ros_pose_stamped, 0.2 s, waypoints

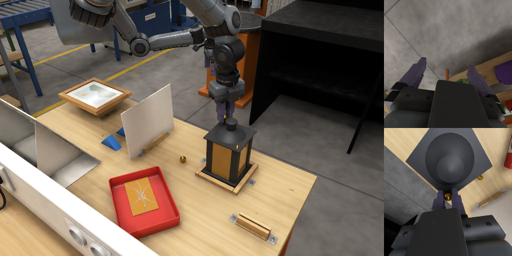R 387 -478 175, 1 0 -100, -98 -17 -1, 19. L 558 212 3, 0 0 -100, 0 -100 0, 94. Base. Camera 106 -1183 684, 20 78 -59, 97 -25 -1
right_pose: {position: {x: 0.3874, y: -0.4779, z: 0.1748}, orientation: {x: -0.766, y: 0.642, z: -0.004, w: 0.004}}
right_gripper: {position: 0.0188}
left_pose: {position: {x: 0.5578, y: 0.2125, z: 0.0030}, orientation: {x: 1.000, y: 0.000, z: 0.001, w: 0.000}}
left_gripper: {position: 0.0940}
base: {forward: 0.0000, left: 0.0000, turn_left: 0.000}

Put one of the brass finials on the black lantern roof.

right_pose: {position: {x: 0.3804, y: -0.4777, z: 0.1708}, orientation: {x: -0.765, y: 0.644, z: -0.001, w: 0.002}}
right_gripper: {position: 0.0131}
left_pose: {position: {x: 0.5561, y: 0.2130, z: 0.0022}, orientation: {x: 1.000, y: 0.000, z: 0.000, w: 0.000}}
base: {forward: -0.0002, left: 0.0000, turn_left: 0.000}
